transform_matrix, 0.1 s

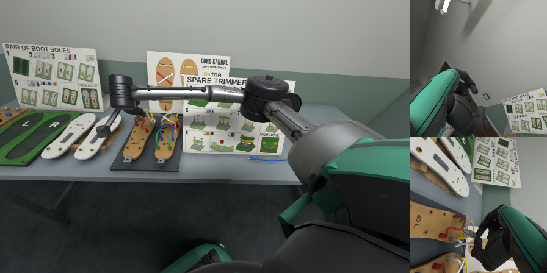R 619 -64 140, 36 -48 -80, 85 52 7, 0, tips 17 37 107, 19 52 109, 7 45 63, -10 43 56, -22 42 51. L 476 232 585, 76 0 -66, -66 0 -76, 15, tips 17 -25 107, 17 -68 108, 7 -43 75, -10 -40 66, -21 -39 60. Base. Head -30 38. Camera 126 -44 454, 60 -40 -70, -50 -86 6
right matrix: -0.384 0.851 0.357 0.619 0.707 0.520 -0.479 -0.064 -0.594 0.069 -0.802 0.140; gripper: 0.000; thumb: 0.017 0.037 0.107; index: 0.019 0.052 0.109; middle: 0.007 0.045 0.063; ring: -0.010 0.043 0.056; little: -0.022 0.042 0.051
left matrix: 0.003 -0.656 0.755 0.476 -1.000 0.000 0.003 0.232 -0.002 -0.755 -0.656 0.585; gripper: 0.015; thumb: 0.017 -0.025 0.107; index: 0.017 -0.068 0.108; middle: 0.007 -0.043 0.075; ring: -0.010 -0.040 0.066; little: -0.021 -0.039 0.060
base: 0.000 0.000 0.000
head: -0.531 0.669

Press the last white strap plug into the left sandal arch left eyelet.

right matrix: -0.335 0.843 0.420 0.633 0.604 0.535 -0.591 -0.058 -0.723 0.055 -0.688 0.147; thumb: 0.018 0.047 0.102; index: 0.021 0.042 0.103; little: -0.021 0.042 0.051
left matrix: 0.002 -0.656 0.755 0.476 -1.000 0.000 0.003 0.232 -0.002 -0.755 -0.656 0.586
